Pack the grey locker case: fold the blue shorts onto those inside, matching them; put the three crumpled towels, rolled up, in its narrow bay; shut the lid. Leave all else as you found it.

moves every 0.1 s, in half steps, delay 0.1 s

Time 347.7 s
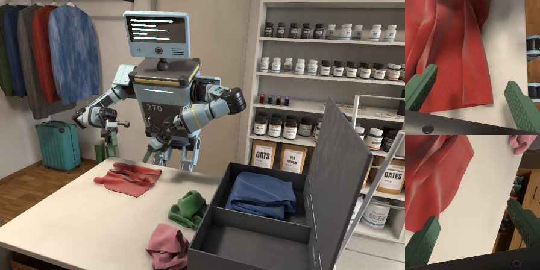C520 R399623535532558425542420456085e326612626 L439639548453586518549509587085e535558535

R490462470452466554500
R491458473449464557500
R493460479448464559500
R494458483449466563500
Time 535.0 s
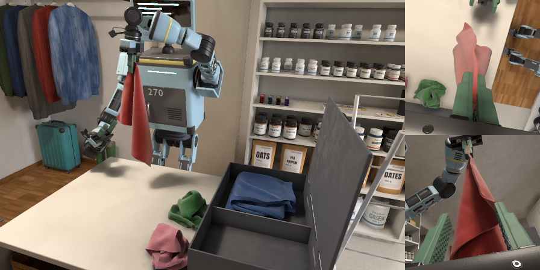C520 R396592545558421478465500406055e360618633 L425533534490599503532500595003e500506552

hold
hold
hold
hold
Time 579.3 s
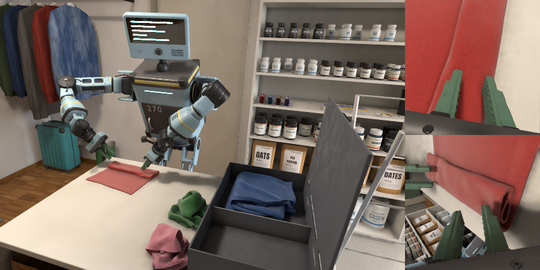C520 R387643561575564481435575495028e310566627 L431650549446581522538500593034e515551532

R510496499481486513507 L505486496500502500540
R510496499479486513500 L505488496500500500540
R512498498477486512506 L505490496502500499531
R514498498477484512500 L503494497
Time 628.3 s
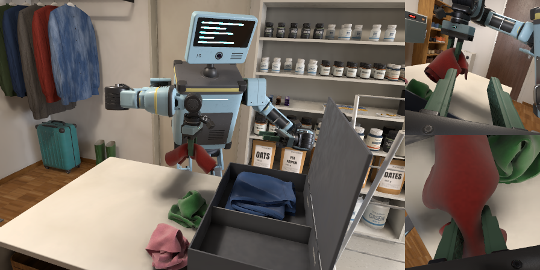C520 R493608501500600500465500406021e415554511 L567596527402487485485500599040e635619609

hold
hold
hold
R498500501 B500500501
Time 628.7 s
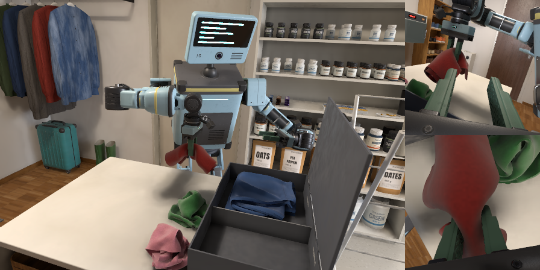C520 R493608501500600500465500406021e415554511 L567596527402487485485500599040e635619609

R496500499500500500500 B500500502
R494500500 B500500503
R492500501500500500500 B499500505
R490500501500502500500 B499500506
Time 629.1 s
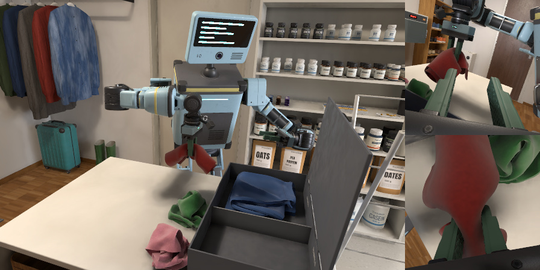C520 R492608501500600500465500406021e415554511 L568596527402487485484500599040e635619609

R488498502 B499500507
R487498500500502500500 B500501508
R485500499500504500500 B500501509
R485500499 B499500510
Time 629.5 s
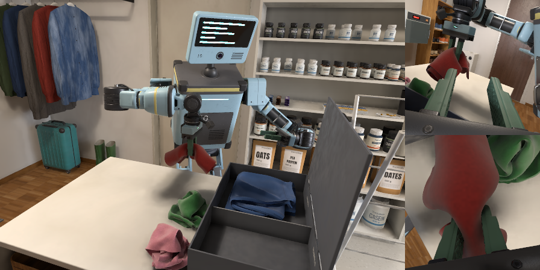C520 R492608501500600500465500406021e415554510 L570595529402487482482500598040e635619613

R481500500500504500500 B498500512
R478500503500504500500 B499500513
R477500501500504500500 B499501514
R477500499500506500500 B499501514
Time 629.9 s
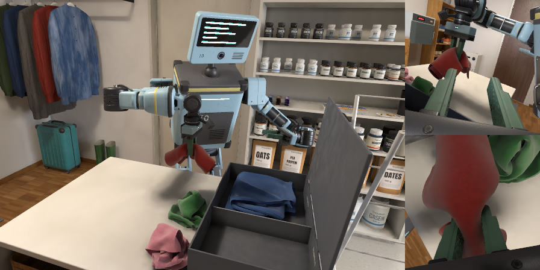C520 R492608501500600500465500406021e415555509 L573595532403487479479500598040e635619618

R477500499501506502500 B498501515
R473498501500506500500 B498500517
R471500501500506500500 B498500518
R469500502500506500500 B499501518
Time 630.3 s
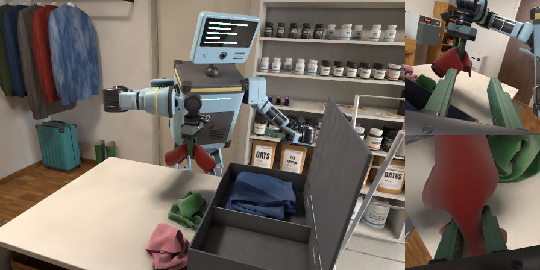C520 R492608501500600500464500407021e414556508 L577596537404487474474500596040e635619625

R469500502500506500500 B499501519
R471500501500506500500 B498501520
R466500500501508502500 B498501521
R463500502501508502500 B498501521
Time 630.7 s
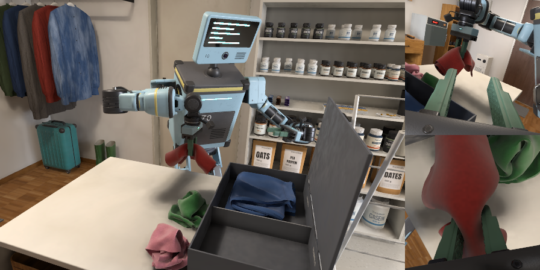C520 R492608501500600500465500406021e414556507 L582596542406487468468500595040e634619633

R465500501500508500500 B498500522
R464500499500508500500e464496520 B498500522
R462500500500508500500 B498501523
R463498502500508500500 B498501523
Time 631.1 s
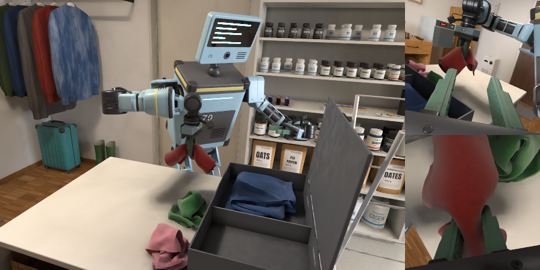C520 R492608501500600500464500407021e414557505 L586595548408487462462500592040e632619642

R463500502500508500500 B498501524
R460500500500508500500 B497501524
R460500500501508502500 B497501524
R461498502500510500500 B498501524
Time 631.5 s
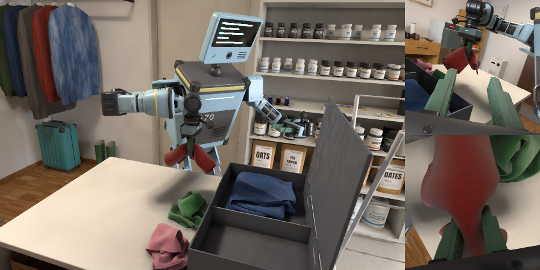C520 R492608501500600500465500406021e414558504 L591596555412487455455500589040e630619653

R461500502500510500500 B498501525
R460500500500508500500 B498501525
R460500500501508502500 B498501525
R461500502500510500500 B498500524
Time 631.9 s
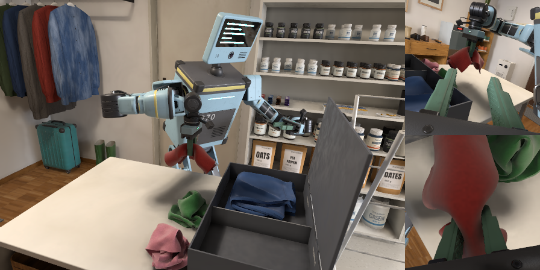C520 R492608501500600500465500407021e414560503 L596596563415487449448500586040e627619663

R461500502500510500500 B497500525
R460500500500508500500 B497501525
R460500500500508500500 B498501524
R463498502501508502500 B498501523
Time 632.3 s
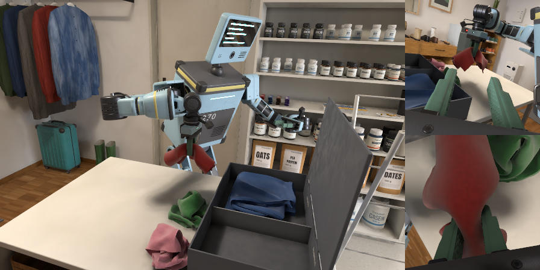C520 R491608501500600500464500407021e414562503 L599595571419487443442500581040e623619673

R463500502501508502500 B498501524
R463500502500508500500 B498501523
R463500502500508500500 B498501522
R465500501500508500500 B498501522
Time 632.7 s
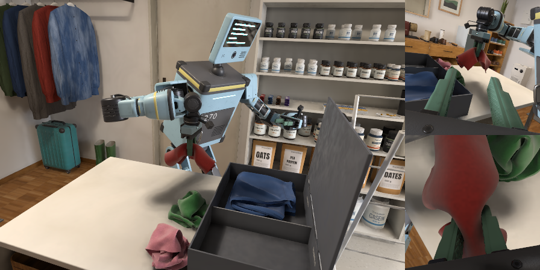C520 R491608501500600500464500407021e414564503 L602596579424487437436500577040e618619682

R466500500500508500500 B498501522
R466500500500508500500 B498500521
R466500500500508500500 B498500520
R466500500500508500500 B498501520
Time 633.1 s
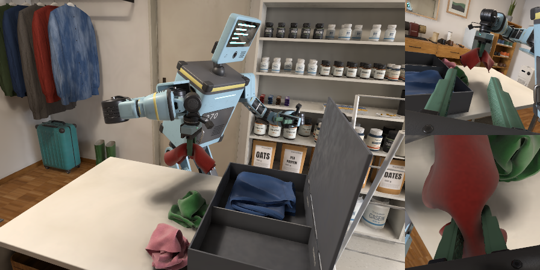C520 R491608501500600500464500407021e414566504 L604596586428487432431500573040e614619691

R469500502501506502500 B498501519
R473498502501506502500 B499501518
R473500501500506500500e477514520 B499501517
R475500500500506500500e477514520 B498500516
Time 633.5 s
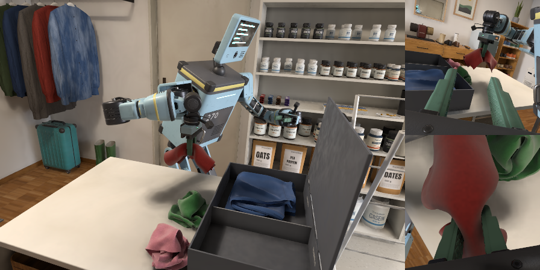C520 R491608501500600500464500407021e415567505 L606596593432487428427500569040e609619698

R475500502500504500500e479510520 B498500515
R477498499500504500500e479506520 B499500514
R479500501500504500500e480508517 B499501513
R483500499500504500500e485510518 B499501512
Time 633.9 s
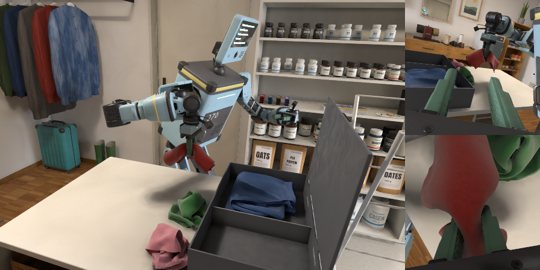C520 R491608501500600500464500407021e415570506 L607595598435487425424500565040e605619703

R484500501500504500500 B499501511
R484500501500504500500 B499500510
R485500501 B499500509
R487500500500502500500 B499500507
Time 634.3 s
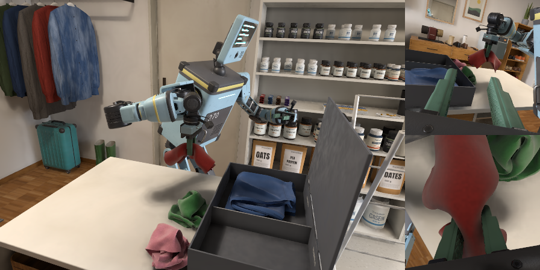C520 R491608501500600500464500407021e416571507 L607595602438487423422500563040e602620707

R489500499 B499500506
R492500501 B500500505
R494500500500500500500 B500500504
B500500503
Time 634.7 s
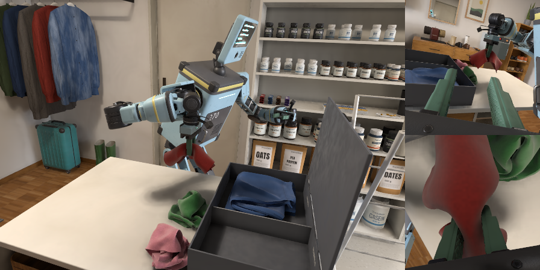C520 R491608501500600500464500407021e416572508 L607595604439487422421500561040e600620709

hold
R498500501500500500500
hold
hold
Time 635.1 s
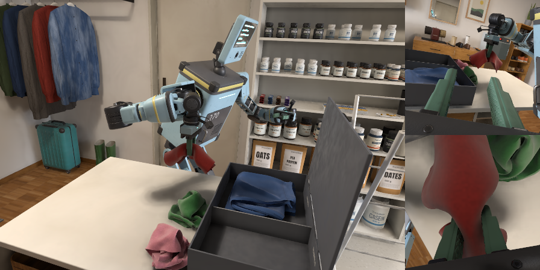C520 R491608501500600500464500407021e416572508 L608596604439487422421500561040e600620710

hold
hold
hold
hold
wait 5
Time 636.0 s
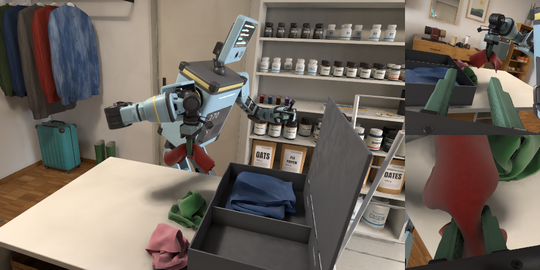C520 R491608501500600500464500407021e416572508 L608596604439487422421500561040e600620710

hold
R510498486
R522496472498498501500
R529494465
R528494463498498501500
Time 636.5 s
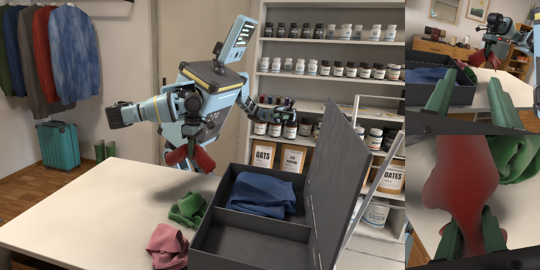C520 R493608498500600499464499407021e418571506 L607595604439487422421500561040e600620710

R526496464
R526496464498498501500
R528496463496498501500
R531496460
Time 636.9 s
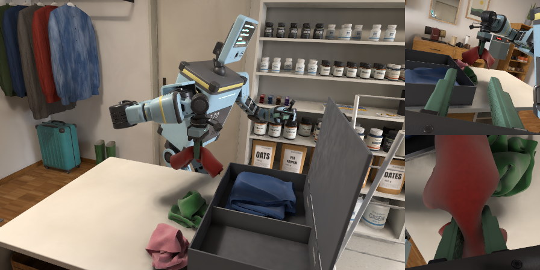C520 R499607490499600499465499406021e424569500 L607595604439487422421500561040e600620710

R531496458498498501500
R531496458498496501500
R532498458
R534498455496498499500
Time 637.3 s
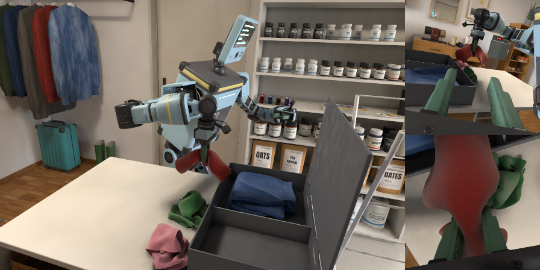C520 R506606481499600497466497406021e431567495 L608596604439487422421500561040e600620710

R533498453
R533498453496498501500
R535498453
R535500453496496501500
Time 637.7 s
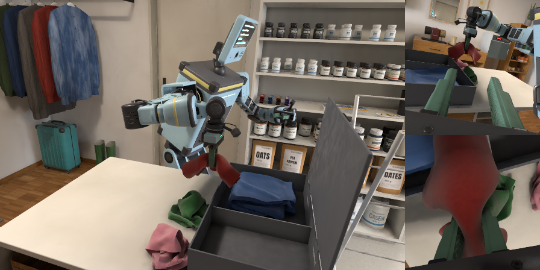C520 R514606471499600496466495406021e439565490 L607595604439487422421500561040e600620710

R534500451
R534500451496498501500e541488482
R534500451e543482484
R536500450494498502500e544490488
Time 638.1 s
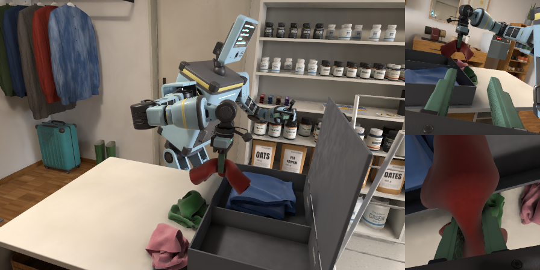C520 R521606461498600494468494406021e449563486 L608596604439487422421500561040e600620710

R534502451494498502500e544496488
R533504453494498500500e542494488
R531504454
R531502454496500501500
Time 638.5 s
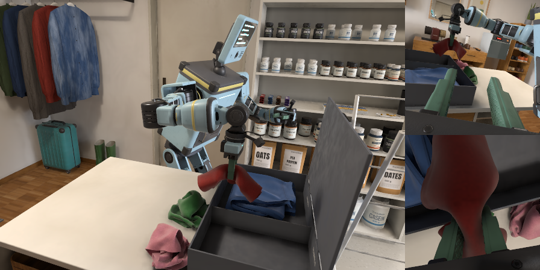C520 R529606450497600491469491406021e459561483 L608596604439487422421500561040e600620710

R532502456494500502500
R530508456494498502500
R528508457494498502500
R527506460
